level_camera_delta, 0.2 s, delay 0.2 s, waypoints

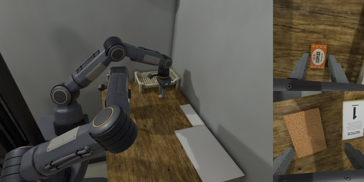R -85 540 655, -3 96 28, -8 -28 96, 101. L 149 621 868, 0 100 0, -21 0 98, 39. Base. Camera 1572, -1 57 82, 100 3 0

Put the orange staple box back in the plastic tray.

R500500500 L499516500500500500500 B500500500
